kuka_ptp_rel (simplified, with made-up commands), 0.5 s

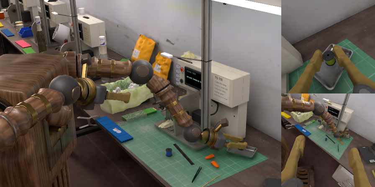R joints 131 64 75 140 122 25 1, 330 -55 433, 23 88 -41, 95 -29 -9, 100. L joints 86 20 29 58 12 45 145, 718 361 46, 87 34 -36, 36 -93 -1, 24. Torso joints 323. Camera 636 -1054 881, -19 90 -40, 98 19 -6

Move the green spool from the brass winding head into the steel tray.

R: PTP_REL {A1 -0.05, A2 0.00, A3 0.02, A4 -0.03, A5 0.02, A6 0.01, A7 -0.06}
L: PTP_REL {A1 -2.02, A2 -0.66, A3 0.29, A4 -2.74, A5 -0.49, A6 -0.90, A7 0.63}
L: GRIP(34.0)
